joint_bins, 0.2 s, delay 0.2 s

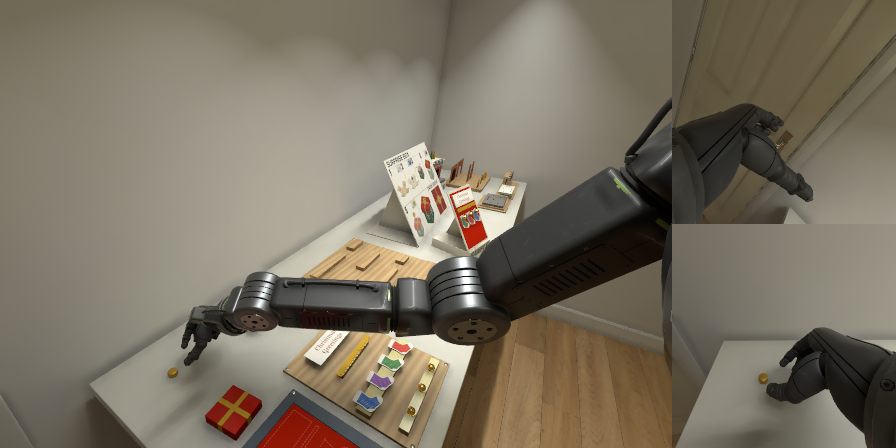R joints 32 4 -33 62 0 -40 73, 657 -36 853, 27 51 -82, 90 -43 3, 17, tips 13 19 105, 12 60 106, 6 37 62, -8 34 55, -18 33 50. L joints 5 48 7 144 22 -66 116, 492 261 1223, 74 -61 -27, -64 -77 -1, 81, tips 13 10 103, 18 -89 104, 3 -89 105, -11 -90 102, -24 -88 86. Torso joints 818. Base. Camera 220 170 1296, 49 -77 -42, -84 -55 2

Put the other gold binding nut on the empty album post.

128 128 128 127 128 128 128 53 128 128 128 128 128 128 128 128 128 128 128 128 128 128 128 128 128 128 128 128 128 128 255 128 128 128 128 128 128 128 128 128 128 128 128 128 128 128 128 128 128 128
